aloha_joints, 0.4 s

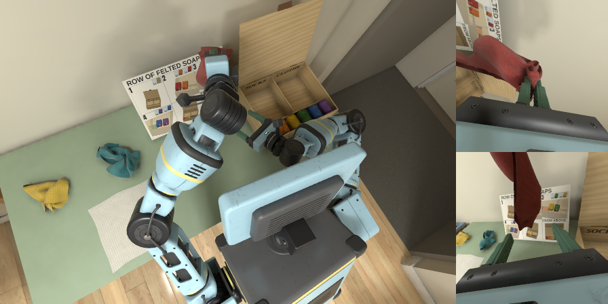R joints 127 45 -71 138 -141 83 -104, 516 -108 1112, 91 29 -30, 30 -95 -1, 80. L joints 158 10 -72 68 -109 71 -42, 615 -30 1379, 86 -37 -36, 37 -5 93, 8. Torso joints 338. Base. Camera 268 181 1868, 21 -23 -95, -49 -87 10
[2.760, 0.170, -1.253, 1.186, -1.905, 1.244, -0.727, 0.07, 2.210, 0.786, -1.242, 2.416, -2.464, 1.444, -1.819, 0.73, 0.338, 0.000, 0.000, 0.000]

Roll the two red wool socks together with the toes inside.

[2.771, 0.134, -1.286, 1.175, -1.948, 1.271, -0.649, 0.06, 2.342, 0.539, -1.303, 2.270, -2.375, 1.791, -1.645, 0.73, 0.336, 0.000, 0.000, 0.000]
